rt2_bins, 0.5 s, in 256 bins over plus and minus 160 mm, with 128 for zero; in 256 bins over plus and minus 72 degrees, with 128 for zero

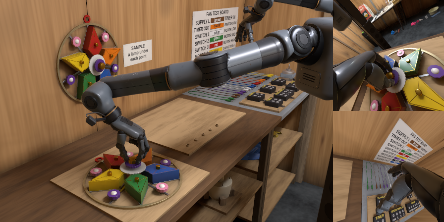R 604 54 343, 0 0 -100, 100 0 0, 96, tips 17 -13 122, 29 106 123, 6 107 125, -18 107 121. L 101 729 85, -1 0 -100, 36 93 0, 21, tips 15 -27 124, 25 -65 126, 6 -65 124, -14 -43 56. Base. Camera -774 895 586, 89 -28 -36, -30 -95 0

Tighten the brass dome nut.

0 128 128 128 128 128 128 0 128 128 128 128 128 128 128 128 128 128 128 128 127 128 131 129 127 185 172 128 132 128 128 123 127 128 123 129 128 129 132 128 128 128
